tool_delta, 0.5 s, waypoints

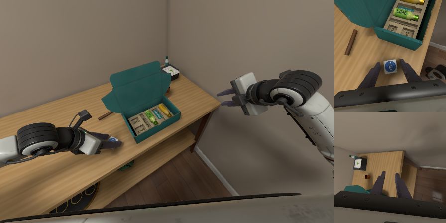R 248 346 367, -11 74 66, 45 63 -63, 34. L -253 476 227, 20 89 41, 90 0 -44, 69. Base. Head -4 50. Camera 507, 0 77 64, 100 0 0

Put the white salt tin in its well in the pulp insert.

R500500500 L500499501500500500471 B500500500
